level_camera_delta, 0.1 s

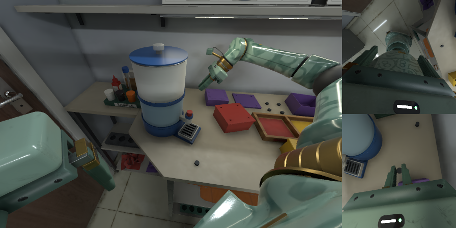R 150 308 527, -57 82 5, 8 0 100, 15. L -138 185 26, 0 100 0, 82 0 58, 110. Base. Head -35 43. Camera 412, 0 68 73, 100 0 0

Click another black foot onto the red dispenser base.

R549502475499496496492 L500500500500500500500 B500500500
